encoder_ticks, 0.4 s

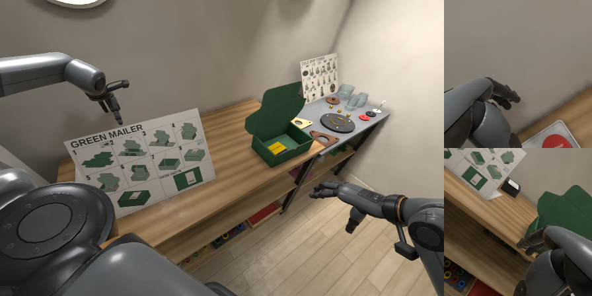R joints 6 40 -12 133 63 -77 -16, 469 -136 927, 6 13 -99, 50 85 14, 96, tips 17 -13 122, 29 106 123, 6 107 125, -18 108 121. L joints 80 120 -99 83 -97 49 -131, 431 700 1013, 2 2 -100, -47 -88 -3, 95, tips 16 9 123, 29 -102 125, 6 -102 124, -18 -102 121. Torso joints 643. Base. Head 29 45. Camera 121 39 1401, 62 34 -70, 48 -88 0
2119,2506,1916,3558,2759,1176,1867,96,17,-13,122,29,106,123,6,107,125,-18,108,121,2958,3416,921,2987,941,2609,563,95,16,9,123,29,-102,125,6,-102,124,-18,-102,121,643,0,0,2048,2374,2557

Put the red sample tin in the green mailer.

2119,2506,1916,3558,2760,1176,1867,96,17,-13,122,29,106,123,6,107,124,-18,107,121,2844,3303,834,2936,921,2428,687,95,16,9,123,29,-102,125,6,-103,124,-18,-102,121,643,0,0,2048,2374,2557
